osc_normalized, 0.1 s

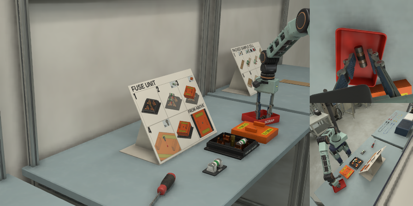R 481 -454 30, 1 -1 -100, -100 0 -1, 36. Base. Camera -148 1289 610, 56 -78 -29, -81 -59 2

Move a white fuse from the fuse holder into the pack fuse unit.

[0.000, 0.000, 0.050, 0.000, 0.000, 0.000, 0.48, 0.000, 0.000, 0.000]
